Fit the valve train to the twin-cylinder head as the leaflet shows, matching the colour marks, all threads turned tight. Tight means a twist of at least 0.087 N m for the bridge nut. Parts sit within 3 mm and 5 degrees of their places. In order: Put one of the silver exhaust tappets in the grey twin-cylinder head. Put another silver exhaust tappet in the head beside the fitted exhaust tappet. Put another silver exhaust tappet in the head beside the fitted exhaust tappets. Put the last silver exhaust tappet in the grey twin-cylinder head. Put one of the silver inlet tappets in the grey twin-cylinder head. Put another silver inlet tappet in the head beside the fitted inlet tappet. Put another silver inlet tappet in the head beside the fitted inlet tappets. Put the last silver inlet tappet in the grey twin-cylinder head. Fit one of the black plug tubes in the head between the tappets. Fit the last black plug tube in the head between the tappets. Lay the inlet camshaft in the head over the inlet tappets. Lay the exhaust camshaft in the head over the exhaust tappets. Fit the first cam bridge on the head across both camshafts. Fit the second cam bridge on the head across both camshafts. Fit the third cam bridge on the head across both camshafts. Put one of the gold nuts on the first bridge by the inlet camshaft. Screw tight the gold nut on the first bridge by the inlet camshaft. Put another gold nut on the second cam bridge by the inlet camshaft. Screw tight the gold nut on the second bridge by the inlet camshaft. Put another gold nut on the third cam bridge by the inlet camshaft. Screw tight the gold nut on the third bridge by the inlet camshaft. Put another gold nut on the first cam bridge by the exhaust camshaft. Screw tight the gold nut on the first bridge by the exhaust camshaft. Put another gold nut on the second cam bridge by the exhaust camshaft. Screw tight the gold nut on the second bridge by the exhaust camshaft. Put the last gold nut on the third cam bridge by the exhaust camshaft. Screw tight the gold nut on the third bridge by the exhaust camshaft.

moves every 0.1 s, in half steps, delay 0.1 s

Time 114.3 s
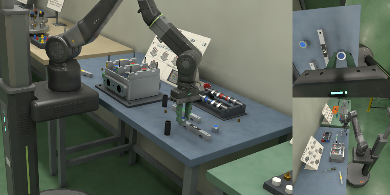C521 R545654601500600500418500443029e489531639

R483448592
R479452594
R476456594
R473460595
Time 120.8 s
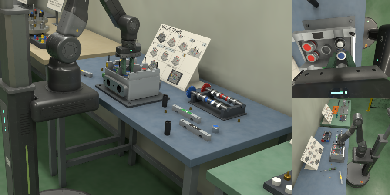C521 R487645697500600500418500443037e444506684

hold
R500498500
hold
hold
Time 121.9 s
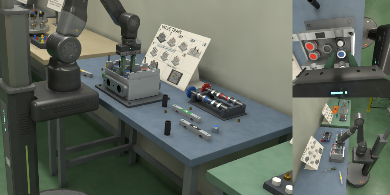C521 R487641697500600500418500443038e442505682

R555448479
R580460469
R594476463
R596486460
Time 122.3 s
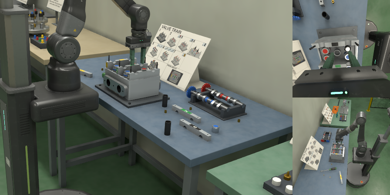C521 R501631692500600501418501443046e440503677

R595494454
R592500451
R590504447
R588506443
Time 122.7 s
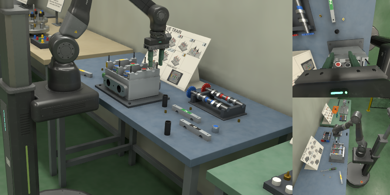C521 R521630682500600501418500443046e453507676

R586510439
R582512437
R577514434
R574514431
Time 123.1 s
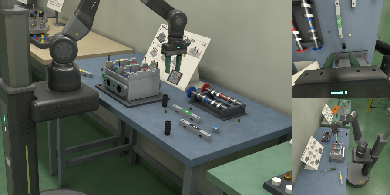C521 R540632669500600501418500443046e468513673

R572516427
R570518426
R565522423
R562522421
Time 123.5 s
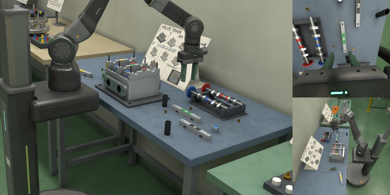C521 R558637651500600501418500443046e485523665

R558524419
R555524416
R551526416
R547530414
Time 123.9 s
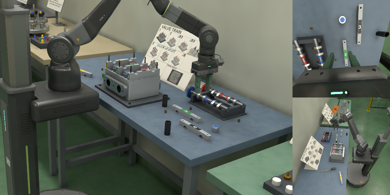C521 R569642635500600501418500443046e494531658

R544534414
R541536417
R530540429
R521540447498502499500
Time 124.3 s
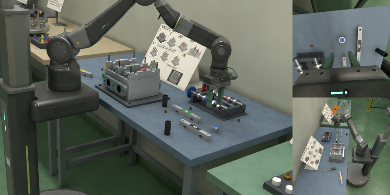C521 R580651615500600501418500443046e505547646

R509532472
R501524491
R497514501
hold
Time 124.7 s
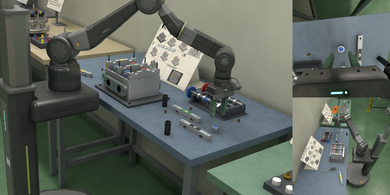C521 R581657611500600500418500443046e508551644

hold
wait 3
R496496502
hold
hold
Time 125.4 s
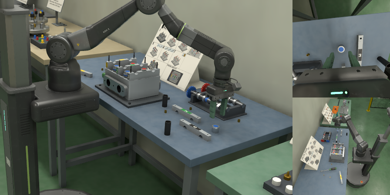C521 R581657611500600500418500443046e508551644

hold
R497508501
R497518501
R497534501500498500500
R497544501
